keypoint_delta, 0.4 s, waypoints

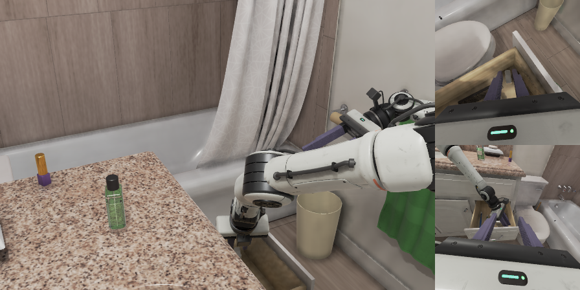R 244 563 1055, -88 43 -23, -25 0 97, 62. L 53 830 1033, -4 84 54, 100 0 7, 28. Camera 900, 0 45 89, 100 0 0

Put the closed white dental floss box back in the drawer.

R500500500500500500500500500 L496418500501500500501501499
